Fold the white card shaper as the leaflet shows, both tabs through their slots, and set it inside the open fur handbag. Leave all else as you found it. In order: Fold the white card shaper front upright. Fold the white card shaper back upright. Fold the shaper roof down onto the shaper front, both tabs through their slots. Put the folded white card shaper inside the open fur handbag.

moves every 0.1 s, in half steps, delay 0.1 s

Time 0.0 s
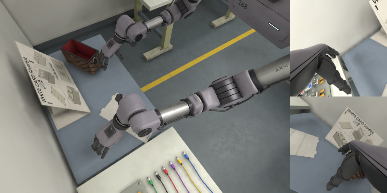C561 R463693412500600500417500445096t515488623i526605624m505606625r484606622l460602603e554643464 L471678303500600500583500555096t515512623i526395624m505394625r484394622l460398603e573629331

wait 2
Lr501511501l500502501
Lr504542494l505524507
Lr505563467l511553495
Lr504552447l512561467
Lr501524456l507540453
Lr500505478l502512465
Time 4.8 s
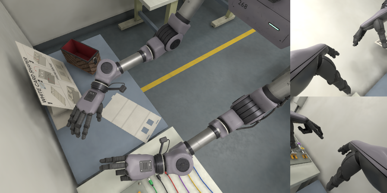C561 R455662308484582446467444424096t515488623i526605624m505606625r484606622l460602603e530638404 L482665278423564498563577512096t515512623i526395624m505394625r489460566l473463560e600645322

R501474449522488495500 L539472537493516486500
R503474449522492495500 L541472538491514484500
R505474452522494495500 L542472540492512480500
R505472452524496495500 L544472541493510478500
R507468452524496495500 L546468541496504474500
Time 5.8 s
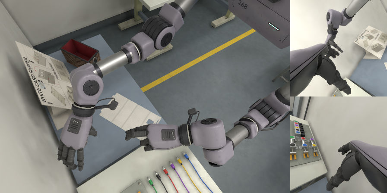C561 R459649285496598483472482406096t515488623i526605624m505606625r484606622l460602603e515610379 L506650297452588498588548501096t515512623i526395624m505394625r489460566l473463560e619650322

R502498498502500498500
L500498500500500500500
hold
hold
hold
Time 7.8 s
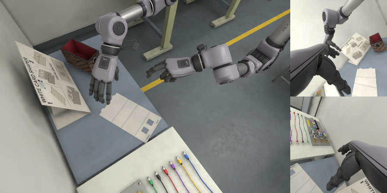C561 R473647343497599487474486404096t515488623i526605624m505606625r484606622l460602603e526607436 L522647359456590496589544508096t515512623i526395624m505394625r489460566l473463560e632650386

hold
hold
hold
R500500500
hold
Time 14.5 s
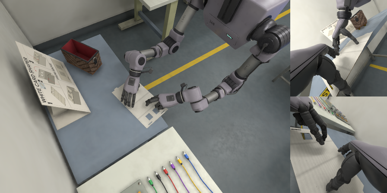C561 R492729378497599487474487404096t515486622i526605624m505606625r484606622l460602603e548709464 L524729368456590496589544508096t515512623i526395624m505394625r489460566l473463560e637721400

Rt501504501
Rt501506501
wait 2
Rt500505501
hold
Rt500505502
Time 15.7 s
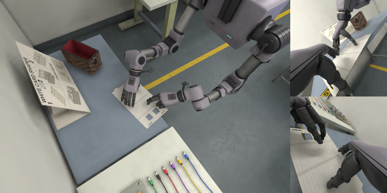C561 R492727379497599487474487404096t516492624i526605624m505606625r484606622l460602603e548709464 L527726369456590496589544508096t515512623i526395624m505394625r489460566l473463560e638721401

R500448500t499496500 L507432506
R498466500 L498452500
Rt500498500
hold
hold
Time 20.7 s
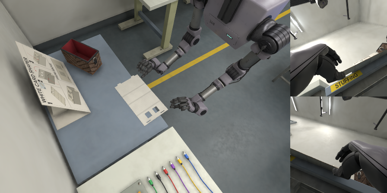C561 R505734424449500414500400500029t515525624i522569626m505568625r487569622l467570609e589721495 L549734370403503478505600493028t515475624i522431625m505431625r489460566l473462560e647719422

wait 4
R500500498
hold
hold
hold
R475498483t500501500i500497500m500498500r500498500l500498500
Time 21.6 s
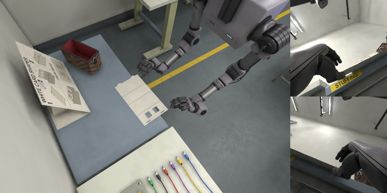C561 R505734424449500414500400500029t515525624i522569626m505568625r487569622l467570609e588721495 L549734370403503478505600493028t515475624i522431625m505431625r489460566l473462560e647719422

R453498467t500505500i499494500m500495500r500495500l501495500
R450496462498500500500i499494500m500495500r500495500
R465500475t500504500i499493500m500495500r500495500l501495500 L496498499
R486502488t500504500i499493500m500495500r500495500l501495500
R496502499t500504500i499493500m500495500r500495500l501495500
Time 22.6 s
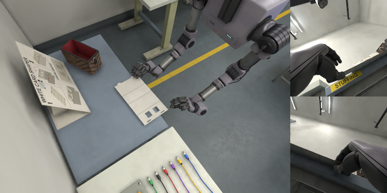C561 R495733417449500414500400501004t515535624i521552625m505556626r488555622l470557609e579721488 L549734370403503478505600493028t515475624i522431625m505431625r489460566l473462560e647719422

R500498500504500501500t500505500
R500496500512500509500t501505498i500497499m500499499r500498499l501495500
R500494500524500519500t502514494i499491496m500497497r500496498l501495500
R500490500530500522500t503522490i499486494m500494496r500496498
R500490500531500522500t502523490i499485494
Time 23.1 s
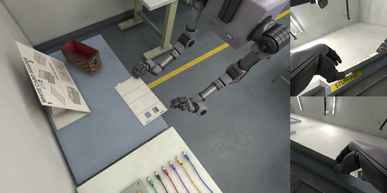C561 R495733417449504414506401492000t515538624i521552625m505552625r489551621l471550610e579721491 L549734370403503478505600493028t515475624i522431625m505431625r489460566l473462560e647719422

R502490499531500522500i499485493
R502490499531500524500i499484492m500496498
R502490500529500524500i499483492
R500490498530500522500m500497499
R501486496531500522500
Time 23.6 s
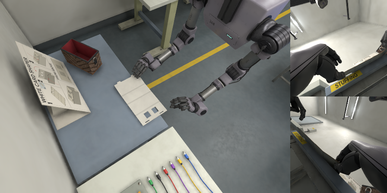C561 R496731417446516417527410465000t516539624i521553625m505550624r489548620l472548610e579721499 L549734370403503478505600493028t515475624i522431625m505431625r489460566l473462560e647719422

R503480495531500524500
R503478495531500524500
R501480494531500522500
R498480493531500522500t501523490m500499500
R496480493531500522500
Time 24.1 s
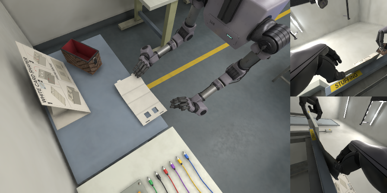C561 R496726416442527423543430443000t517539624i521553626m505549624r489548620l472548610e579720506 L549734370403503478505600493028t515475624i522431625m505431625r489460566l473462560e647719422

R494480492531498524500
R494482492531498524500t500523490i499483493m500501500
R492484492531500522500
R492484492531500522500
R490486489531500524500t499522491m500496498
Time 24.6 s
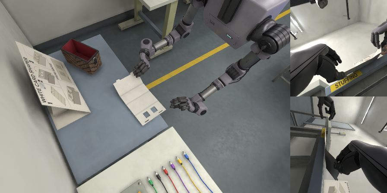C561 R494722414436534432555458427000t517539624i521554626m505549624r489548620l472548610e573719511 L549734370403503478505600493028t515475624i522431625m505431625r489460566l473462560e647719422

R490488489531500524500
R490490489533500523500
R490490489533500523500t499523490i498481491m500498499
R493492488533500523500
R493494486531500524500
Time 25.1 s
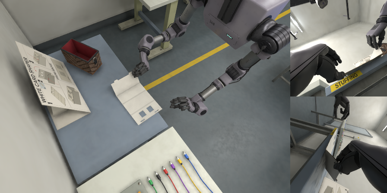C561 R492719411428538442560492420000t517539624i521553626m505548623r489548620l472548610e565717512 L549734370403503478505600493028t515475624i522431625m505431625r489460566l473462560e647719422

R495496486531500522500
R498498485533500523500
R500498485533500523500
R502500482531500522500
R516506471526500519500
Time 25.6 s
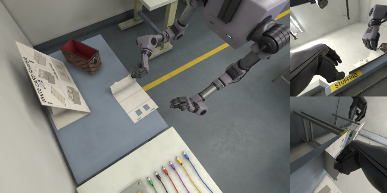C561 R490717408420536453557527423000t516539624i521553626m505548623r489548620l472548610e562718504 L548734370403503478505600493028t515475624i522431625m505431625r489460566l473462560e647719422

R527516457521500516500
R539542446
R541560444i499484493m500496498r500499500
R530552464502500499500i499488495m500495497r500495498
Rt508526490i500495498r501488495
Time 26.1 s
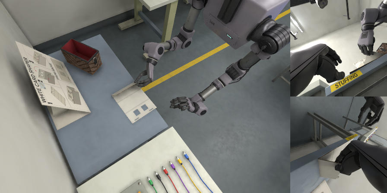C561 R497724397416533458553544428000t510537624i520546623m505551625r489556623l472548610e576721487 L548734370403503478505600493028t515475624i522431625m505431625r489460566l473462560e647718422

Rt511527489i500499499r501485493
Rt512527489r501484493
Rt512527489
R501502502t513527489
R506478510i500499500r501484492
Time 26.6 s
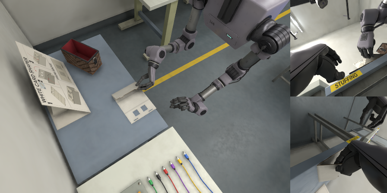C561 R498726396415533458553545428000t508536624i520544622m505551624r488557624l472548610e578720485 L548734370403503478505600493028t515475624i522431625m505431625r489460566l473462560e647719422

R515454514497502497500t513528489
R534458504488500491500t512527489i500497499r501487493
R548478490479498484500i499493497r501493496
R554492483474498481500i499488495r500497499
R550496482472498479500t506524490i499486494r500499500
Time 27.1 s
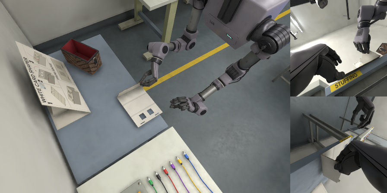C561 R504718396417535456556537426000t515539624i521551625m505550624r489547619l472548610e581721485 L548734370403503478505600493028t515475624i522431625m505431625r489460566l473462560e647719422

R545496485469498478500t505523490 L500500500
R540496488469498478500
R535498492469500478500
R528500495470502478500
R518502502470502478500
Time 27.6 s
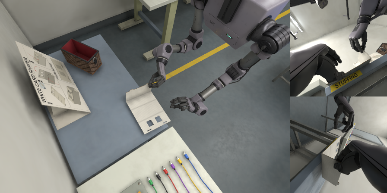C561 R516718392425538446561506421000t517539624i521552626m505550624r489547620l472548610e593720486 L549734370403503478505600493028t515475624i522431625m505431625r489460566l473462560e647719422

R507502506472502480500
R500504506483500487500
Rt503522490i499485493
R500500500498500500500
hold
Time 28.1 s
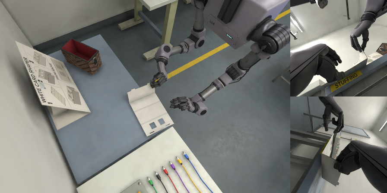C561 R519718393430538439559483421000t516539624i521552626m505550624r489548620l472548610e596719489 L549734370403503478505600493028t515475624i522431625m505431625r489460566l473462560e647719422

hold
Rt503517493i499489495m500496498 L479500486500504500500t500498500i500502500m500502500
Rt501506498i500496498m500499499r500499500 L457498473500506500500t500495500i500505500m500505500
R497498497t500499500i500501500m500501500r500501500 L445496463500506502500m500505500
Rl500501500 L447498466500504500500t500496500i499505500m500506500
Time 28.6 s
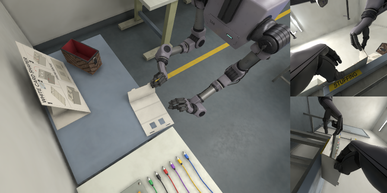C561 R519718393430537439559482421000t516539624i521552625m505550624r489548620l472548610e596719489 L545734368402503480504600493025t515473624i522433625m505433626r489460566l473462560e644719418

Ri500501500m500501500r500501500l500502500 L457500475t500496500i499505500m500506500
Rt500500499m500501500r500502500 L469500484t500496500i499505500m500506500
Rt500498500i500503500m500503500r500504500l499504500 L482500491t500496500i499506500m500506500
R503500503500498500500t500493500i501509500m500508501r499509501l498508500 L493500496500500500500t500496500i499506500m500506500
R522500512500494500500t500490500i501512499m500512501r499509501l498511500 Lt500496500i499506500m500506500
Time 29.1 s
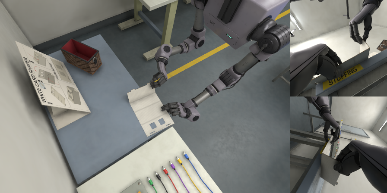C561 R518718393430537439559482421002t516537624i521554626m505552624r489550620l471550609e596719489 L535733362402503482504600492010t515467624i521441626m505442626r489460566l473462560e635720411

R541500525500488498500t499489500i501512500m500513501r499514501l497513500 Lt500496500i499506500m500506500
R546492537500488498500t499489500i501511500m500513500l497515500 Lt500496500
R538480547500490500500t499490500i501509500m500511500r499514501 Lt500495500i500503499
R524466553t500494500r499510501l498510500 Lt501495498i500504498m500504498
R514462557 Lt502485494i499509496m500508495r500499498l500500498
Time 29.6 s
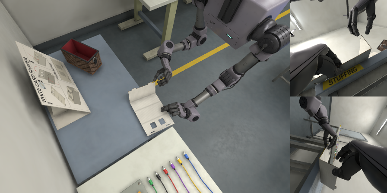C561 R527716400435538434565482426034t515522624i523571625m505570625r487567621l467569609e600719496 L535733362402502482504600492000t515463625i521448626m505448626r489460566l473462560e635720411

R507472539500498500500 Lt503477490i499513495m500512493r500500497
Rr500501500 Lt503476489i499514494m500512492l500500497
R500498498 Lm500512493r500500497
Lr500500497l500500498
Ll500500498
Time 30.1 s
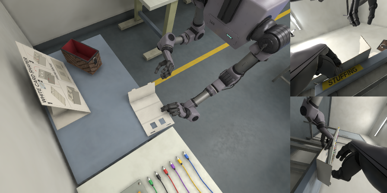C561 R529711407436538433566482427040t515519624i523574625m505574625r487574622l466575609e597718506 L534733362402502482504600492000t515461624i521449625m505450625r489460563l473462557e635720411

Lr500500497l500500498
R500500502
R500500502 Lr500499497l500499498
hold
hold
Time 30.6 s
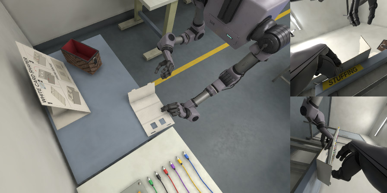C561 R529711408436538433566482427040t515519624i523574625m505574625r487574622l466575609e597718507 L535733362402502482504600492000t515461624i521449625m505450625r489460559l473462554e635720411

Lt502482493i499510496m500509495r500499499l500500499
Lt501494498i500503499m500503499r500500501
Lt500501500i500499500m500499500l500500501
Lr500501501
Li500499500l500500501
Lt500500499i500499500m500499500
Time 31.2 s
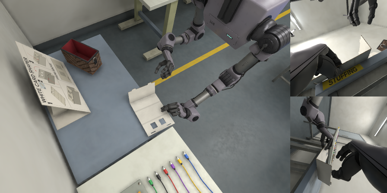C561 R529711408436538433566482427040t515519624i523574625m505574625r487574622l466575609e597718507 L535733362402502482504600492000t515463624i521447626m505448625r488459558l473461554e635720411

Lt500502500i500497500m500497500
Lt500507500i501491499m500491499r500500502l500501502
Lm500491500r500501505l500501504
Lt500504500i501495500m500494500r500501506l500501504
Lt500500501r500500505l500500503
